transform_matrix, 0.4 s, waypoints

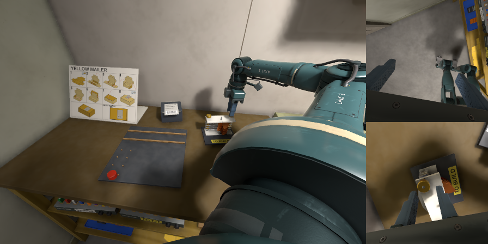R 304 -643 132, 0 0 -100, -65 76 0, 34. L 402 420 359, 0 0 -100, 0 -100 0, 110. Base. Head -48 37. Camera 87 -65 501, 53 -59 -60, -74 -67 0
right matrix: -0.764 -0.645 0.003 0.304 -0.645 0.764 0.000 -0.643 -0.003 -0.002 -1.000 0.132; gripper: 0.034
left matrix: 1.000 0.000 0.000 0.402 0.000 -1.000 0.000 0.420 0.000 0.000 -1.000 0.359; gripper: 0.110
base: 0.000 0.000 0.000
head: -0.838 0.645

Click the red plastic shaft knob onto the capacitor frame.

right matrix: -0.470 -0.883 -0.002 0.343 -0.883 0.470 0.003 -0.535 -0.002 0.003 -1.000 0.143; gripper: 0.045
left matrix: 1.000 0.000 0.000 0.402 0.000 -1.000 0.000 0.421 0.000 0.000 -1.000 0.359
